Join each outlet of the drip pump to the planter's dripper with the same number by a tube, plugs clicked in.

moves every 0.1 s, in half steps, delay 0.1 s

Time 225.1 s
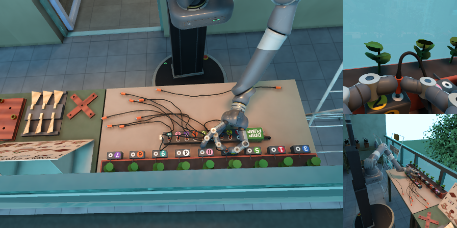C565 R539723309466514407406496533003t500484658i530595676m500511661r470596675e588632424

R499514498
R499514498
hold
hold
hold
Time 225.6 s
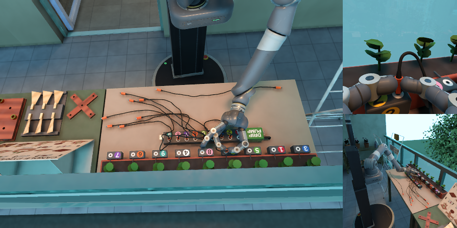C565 R539724309466514407406496533003t500485658i530595676m500511661r470596675e588633423

hold
hold
hold
R502508506
R503506512
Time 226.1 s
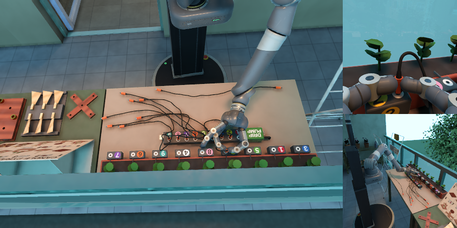C565 R539724309466514407406496533003t500484658i530595676m500511661r470596675e588633423

R504508507t500518488i500499501m500472480
R503512505
R501514504
R499516504
R500516506
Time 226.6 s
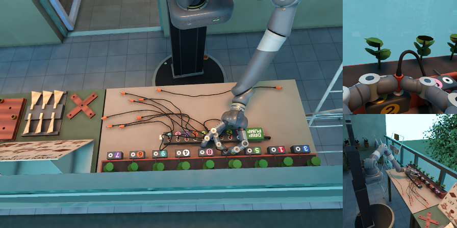C565 R539725310466514407406496533002t500484659i530595676m500510661r470596675e589634424

R500516508
R502518506t500519488m500471479
R501518504
R501516504
hold
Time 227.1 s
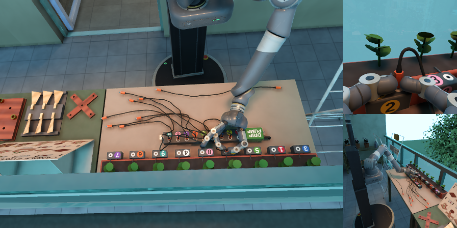C565 R539727310466514407406496533002t500485659i530595676m500510662r470596675e589636423

hold
R501506502t500518488i500502499m500473480r500501500
R500500500t500510493i500513493m500485488r500511495
R500500500t500500498i500524485m500500496r500518490
R500498500t500495499i500522486m500507498r500521487
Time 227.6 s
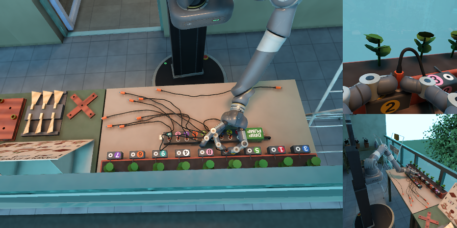C565 R539727310467515407406497533003t500484659i530601673m500511661r470602673e588635424

R499492498501500498500i500516489m500508499r500520485
R497488497503500495500t500495500i500510493m500508500r500519484
R495484497503502495500t500498500i500507495r500514487
R495482497505502497500r500513487
R495482497505500497500
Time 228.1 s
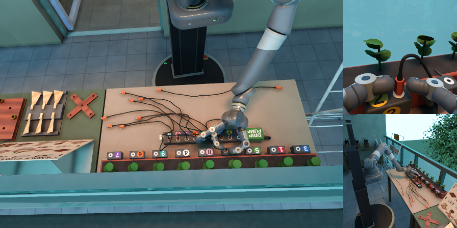C565 R539724309467517407406499533016t500480658i530625657m500520660r470625657e587631423

R496484499505500497500m500499500
R498490501m500498500r500504495
Ri500502498r500503497
Rr500502498
Rr500502497
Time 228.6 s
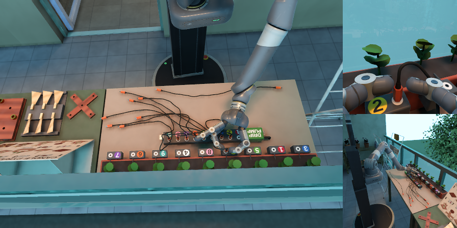C565 R538721308468520408406500533016t500480658i530623658m500519660r470629653e585626423

Rr500500499
Rr500499500
R498500501t500505500i500502498m500496500r500498502
R496500499r500499502
Rm500496500
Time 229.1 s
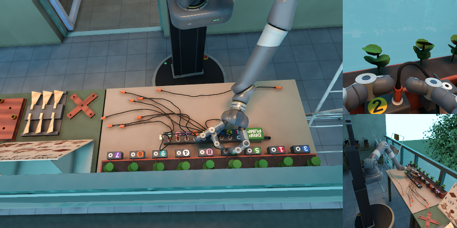C565 R538721308468520408406500533012t500481658i530623659m500517660r470626655e585626423

Rt500499500m500495500
hold
Rm500495500
R500504500m500495500
R501508502m500495500
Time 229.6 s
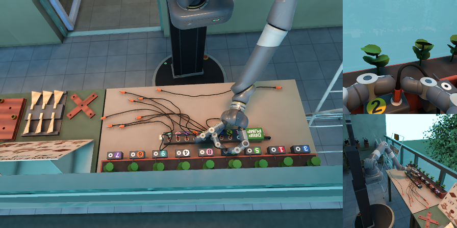C565 R538721308467520408406500533005t500482658i530622659m500510660r470625657e585626423

R501512504t500501500m500499500
R501514504t500508496i500501499m500490494r500498501
R503518503t500513494i500497502m500483489r500495504
R501520502t500511495i500495504m500486492r500494505
R501522502502500499500t500507497m500490495r500492506
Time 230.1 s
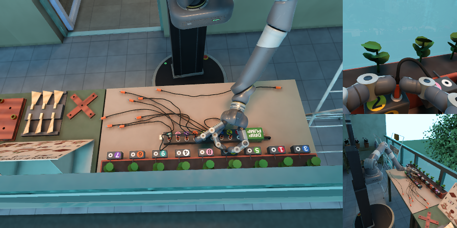C565 R538723309467520408406500533003t500483658i530618663m500509660r470620661e586627422

R501526502t500507497m500489494r500493505
R500518500t500508496i500502498m500488493
R499514498t500509496m500487493r500497502
hold
Rt500510495i500504497m500485491r500497502
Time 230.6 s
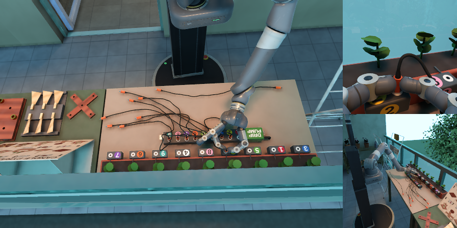C565 R538725309468521408406500533003t500483658i530611668m500510660r470611668e586629422

hold
hold
Rt500511494i500502498m500483490r500498501
hold
R499506498t500510495i500504497m500485491r500499500
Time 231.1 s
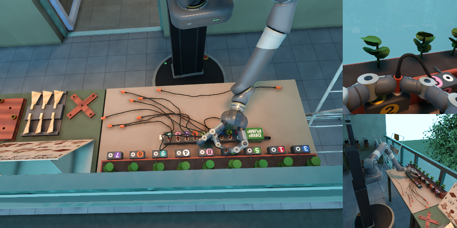C565 R538725309468521408406500533003t500483658i530611668m500510660r470608669e586629422

R500502500t500505497i500504497m500494495r500508495
R500500500t500499499i500513489m500504499r500515489
Rt500497500i500509492m500508500r500517488
R498496499i500509492m500508500r500515488
R498490499t500497501i500506495m500508501r500513489
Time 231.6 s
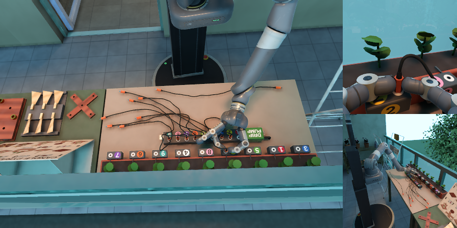C565 R538725309468521408406500533007t500482657i530615665m500513659r470616664e586629422

R498484499t500499501r500510491
R497482497m500504501r500508492
R498486499i500505496
R498494501i500505496m500501501
Ri500505496m500499500
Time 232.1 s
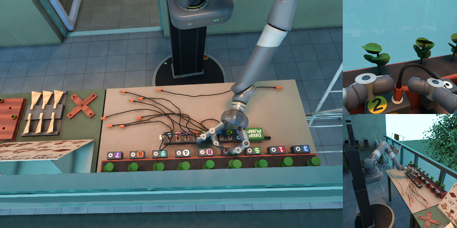C565 R538722308468521408406500533017t500480658i530618663m500520660r470627655e585626422

Ri500505496
Rr500503497
R498500501t500505500m500495500r500499501
R496500499m500495500r500498502
Rm500495500r500497502
Rt500499500m500495500
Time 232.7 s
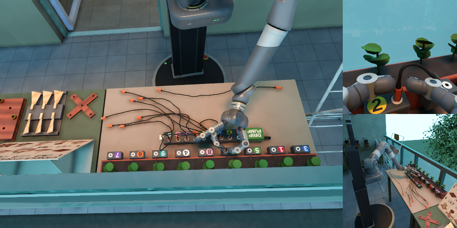C565 R538722308468521408406500533010t500483658i530623659m500517660r470626656e585626422

Rt500498499m500495500
Rm500495500
Rm500495500
Rm500495500
R501502502t500504499i500501499m500494497r500501500
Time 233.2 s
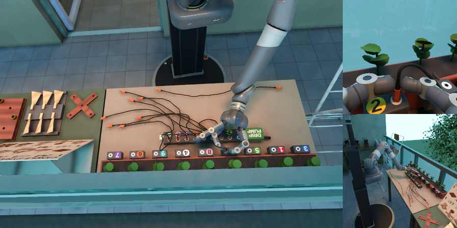C565 R538722308467521408406500533005t500481658i530623659m500510661r470623658e585626422

R502510501t500512495i500498502m500485490r500498502
R503516503t500518490i500494505m500477482r500493506
R501518504t500519489i500492507m500475481
R501524504t500517490i500491507r500492506
R502530506i500493505r500492506
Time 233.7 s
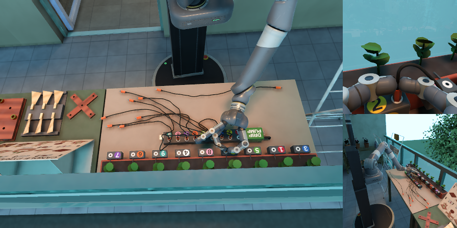C565 R538722308467520408406500533000t500484657i530617664m500508659r470618662e585627422

R500532506i500495504r500492505
Ri500496503r500492505
Ri500497502r500492505
Rr500492505
Rr500492505
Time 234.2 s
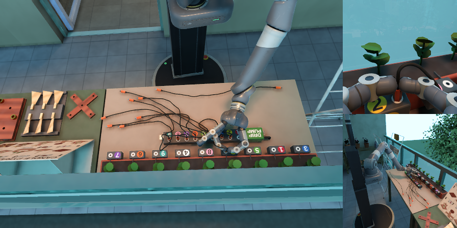C565 R538722308468520407406501533000t500484657i530609670m500508659r470607670e585627422

Rr500492504
Ri500499501
hold
R501526504i500499500r500496502
R501516504
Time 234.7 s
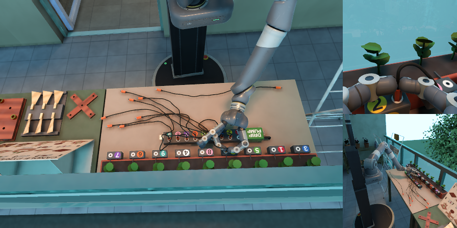C565 R538722308468520408406501533000t500484657i530607671m500508659r470598675e585627422

R501508502
R500498500
R500496500
hold
hold
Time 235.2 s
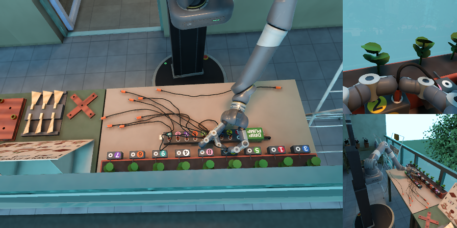C565 R538722308467522408406500533000t500485657i530601675m500508659r470596676e585626422

hold
hold
R499498498
R499496498
hold
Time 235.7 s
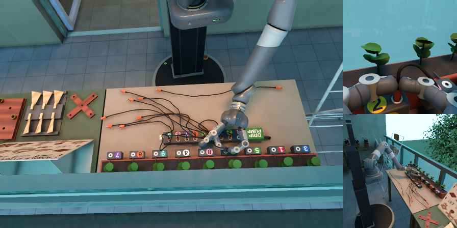C565 R538722308467521408406500533000t500485657i530601675m500508659r470596676e585626422

hold
R499500498t500515491i500508495m500476483r500500499
R499502498t500508495m500488491r500506497
R500504500t500497499i500515490m500505498r500520488
Rt500491501i500520485m500514501r500522486
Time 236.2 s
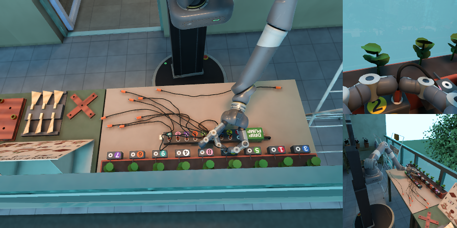C565 R538722308467521408406500534000t500485657i530604673m500508659r470597675e585626422

Rt500490501i500516487m500514501r500521485
Rt500491502i500509493m500511502r500516487
Rt500497501i500505495m500506501r500510492
Rr500507494
Rt500501500
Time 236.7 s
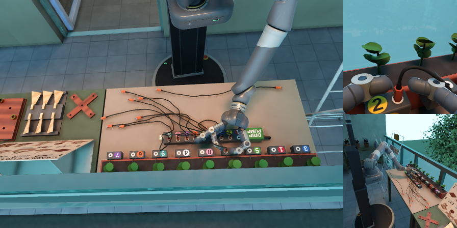C565 R538722308467521408406500533023t500475658i530622659m500522660r470625656e585626422

hold
Rr500501499
hold
R501498504m500501500r500499500
R503496510r500499501
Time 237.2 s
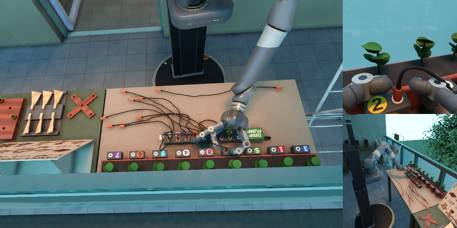C565 R538722308468521408406500533023t500476658i530624657m500523660r470627654e585626422

R505492517
R508490523m500500501r500501499
R514484529499502498500
R522476538501504496500
R529464548503508489500m500499500
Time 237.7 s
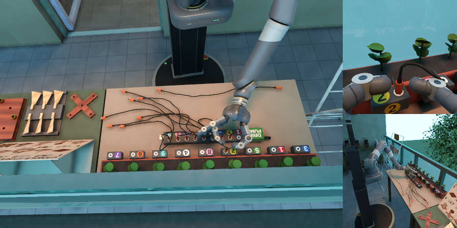C565 R541719314468521408406501533024t500476658i530624657m500523661r470623658e586623426

R532452554504510483500m500499499r500503497
R515440556503514479500
R488432559504516474500r500500501
R485442568505516470500
R499460575506514467500
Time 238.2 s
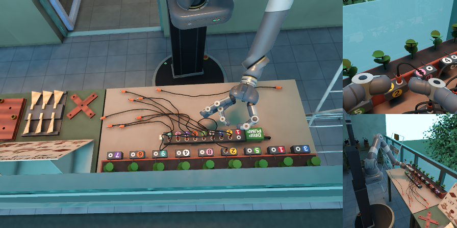C565 R544706328463530412411515542022t500476658i530624657m500522660r470626655e582601439

R525484574508514467500
R549506568508516469500
R563520558508514469500
R567526553508514469500
R564526549510514466500
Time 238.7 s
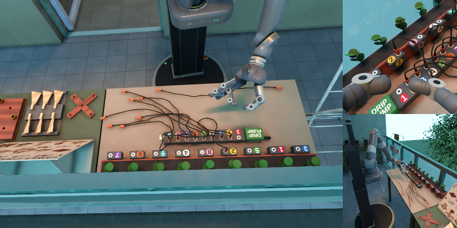C565 R555704349465549420427540556022t500476658i530625657m500522660r470625656e573584451

R564524547512512468500
R562524546512510468500
R559522545514510467500
R557522545517510469500
R557522543517508469500
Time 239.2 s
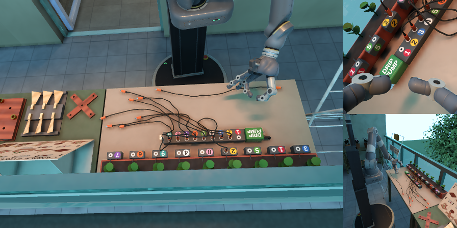C565 R573711363475567430449552569022t500476658i530625657m500522660r470625656e569580455

R554520542517508471500
R552520542519508470500
R552520540521508470500
R551520538522508472500
R549520537522508474500
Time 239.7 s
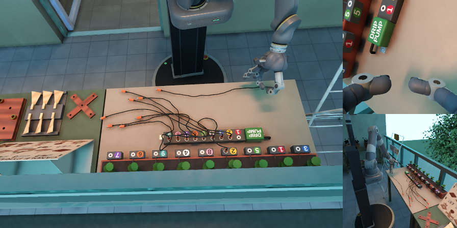C565 R588718375491583445471550581022t500476658i530625657m500522660r470625656e563576454

R547518537524510473500
R544518536524510473500
R544518534525508475500
R544520534527508476500
R542522533527510476500
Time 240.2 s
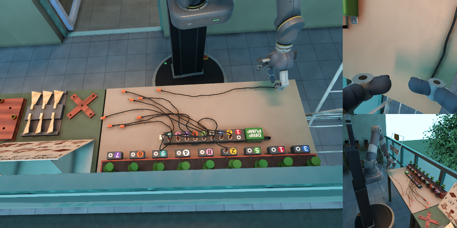C565 R602723386508593465490536593022t500476658i530625657m500522660r470625656e557575446

R537526530527512476500
R537530530527512476500
R531536525527512478500
R526540520527512478500e452542403
R516540514524510481500e449546406
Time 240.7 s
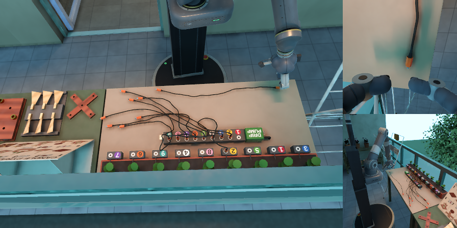C565 R613731395525596486507512599022t500476658i530625657m500522660r470625656e549580429

R506538507519508485500e457546422
R501532504514506490500
R499526502507502494500
R498516501503500497500
hold
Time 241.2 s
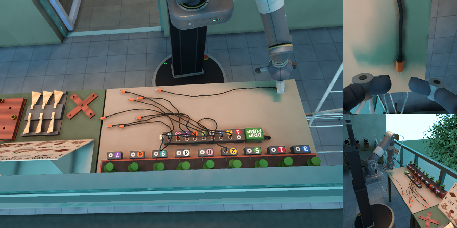C565 R615740396534594497513499599022t500476658i530625657m500522660r470625656e541590412

hold
hold
hold
R500502500
R498502501
hold
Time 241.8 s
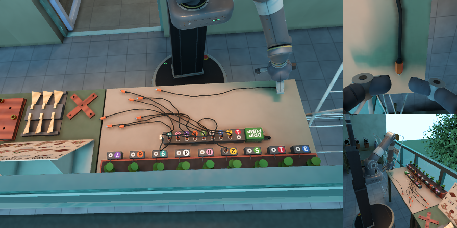C565 R615740396534594497513498599022t500476658i530625657m500522660r470625656e541591410

R500500500
hold
hold
R501508502
R501518502
R501526502500498500500
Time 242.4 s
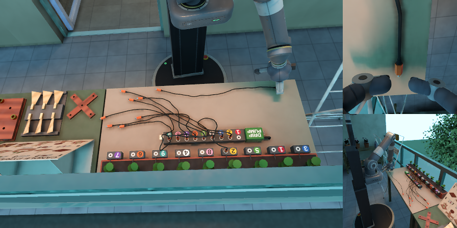C565 R615742397534594497513498599022t500476658i530625657m500522660r470625656e542591410

R500530500
R498528501
R500522500
R500516500
R500510500
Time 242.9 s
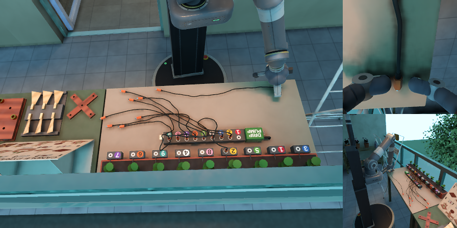C565 R615749397534594498512498599022t500476658i530625657m500522660r470625656e547596409

R500506500
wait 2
R499502502t500502501m500496500
R499500502t500503501
R500500500500498500500t500504501m500496501
R500500500m500496501
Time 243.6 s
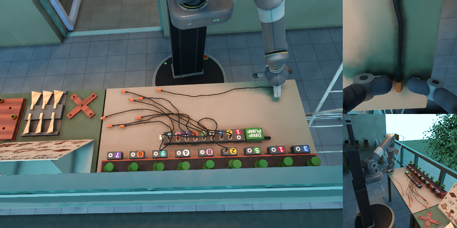C565 R615749397534594497513498599018t500478657i530625657m500519660r470625656e548596409

Rt500503500m500495500
Rt500503500m500495500
Rt500503500m500495500
Rt500503500m500495500
R500494500t500499500m500499499
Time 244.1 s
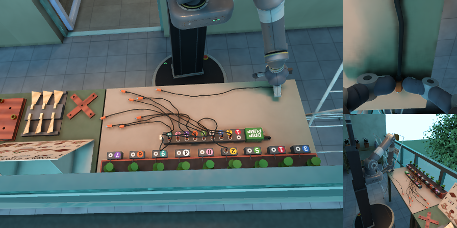C565 R615749397534594498512498599008t500482657i530625657m500513660r470625656e547596409

R499488498t500501499i500498502m500496497r500497503
R501480496t500503498i500496503m500494497r500495504
R500472492499500502500t500504498i500495504r500493506
R501462481496496507500t500505498i500494505m500494498r500494505
R503454470492492510500i500495504m500493497r500492506
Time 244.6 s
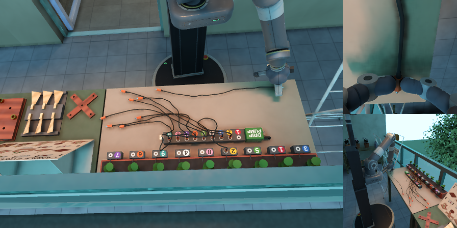C565 R615745396533594497512499599005t500482658i530621660m500511660r470620661e544594409

R504448458486490516500t500506497i500494505m500492496r500492506
R505446447481486523500t500506497i500493505m500491495r500493505
R506448443478486526500t500507497i500493505m500490495r500494504
R505450439478486526500t500507496i500493505m500489494
R505450439478488528500t500508496m500488494
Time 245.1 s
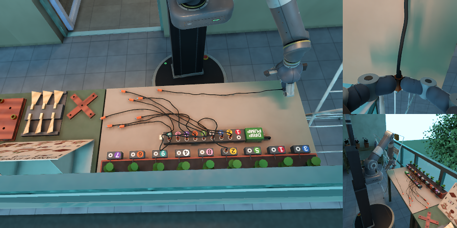C565 R615731383518597486500514599005t500483658i530612666m500511660r470610668e544588415

R506450434478488528500m500487493
R508452434476490529500t500509495i500499500
R503452433476492529500m500486492
R499450434479492530500t500510494m500485491
R489452435479492530500
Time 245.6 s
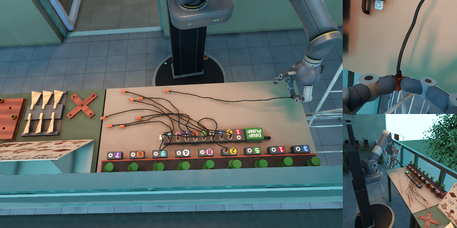C565 R616717365495594467483531593004t500483658i530607670m500511661r470608669e552588420

R473458437479494532500t500511494i500500501m500484490r500499501
R458464443479494532500
R440474453482496534500t500512493i500498501m500482489r500498501
R427484465484498533500
R419492475484498535500t500512492i500498501m500481488
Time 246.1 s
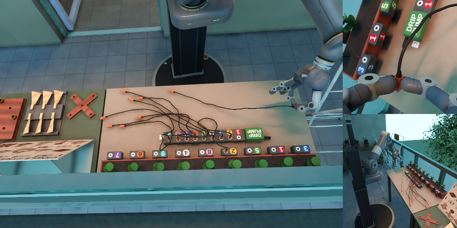C565 R606706348470582451466539585004t500483658i530607670m500511661r470607670e558590422

R417498482486498535500t500513492i500498501r500498501
R418504488489498536500m500480487r500497501
R418506488489500538500t500514491i500497502m500479486r500497502
R422514485491500537500e520528489
R425522482493500537500i500497502m500478485r500498501
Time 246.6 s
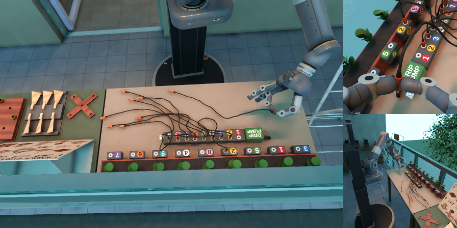C565 R583705342447561441451535580004t500484658i530604672m500511661r470603672e562593423

R428536477495500536500t500515490m500477485r500497501
R438546477495500536500i500496502m500477484r500496502
R450554476495500536500t500516490m500476484
R460560475497500536500t500516489i500497501m500475483r500497501
R469564477498498533500t500517489i500498501r500498501
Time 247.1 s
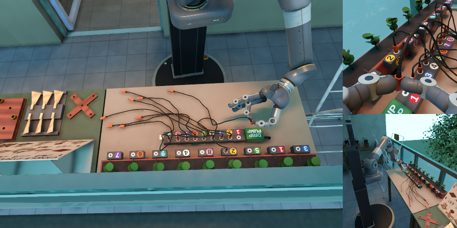C565 R564715336430536438441520578004t500484658i530600674m500511661r470600674e571609417

R476560479499498529500t500517488i500498501m500474482r500498501e527594478
R481548484499498521500e513574480
R484536488499498513500t500517489i500497501m500475483r500497501e507550488
R490524492t500513491i500495502m500480487r500495502
R495516495501500502500t500510493i500494503m500485491r500493503
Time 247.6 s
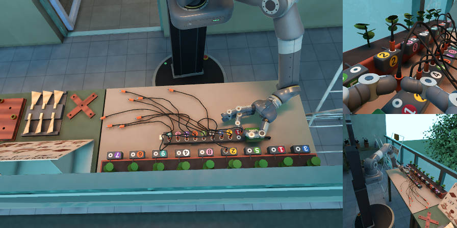C565 R558729331424518437437506578004t500484659i530597675m500511661r470597675e577631412

R497508497t500509494i500497501m500487492r500497502
Rr500499500
Ri500501499r500502499
hold
hold
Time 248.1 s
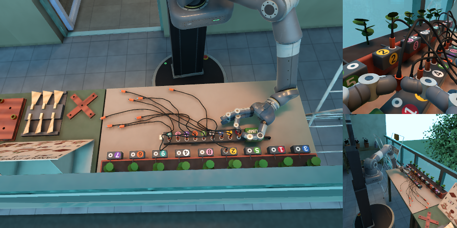C565 R557731330424517438437505578004t500484658i530592677m500511661r470592678e578634411

R502506501i500502500r500502499
R503514503501500502500
R503516503
R502516501501498502500
R502512499
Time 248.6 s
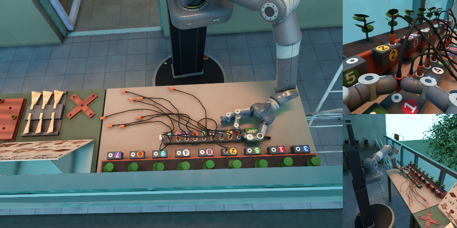C565 R557733330424517438437504578004t500484658i530595677m500511661r470594676e578636411

R500510500
R500508500
R500508500
R500508500
R501508502
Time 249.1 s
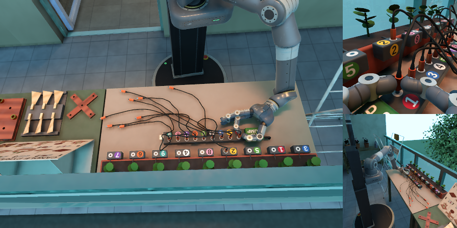C565 R558736330424516437437504577004t500484658i530595677m500511661r470595676e579639411

R501508502t500511493m500484491
R498506501t500512492m500482489
R498504501t500514491m500479487
Rt500516489m500477484
Rt500517488m500474482
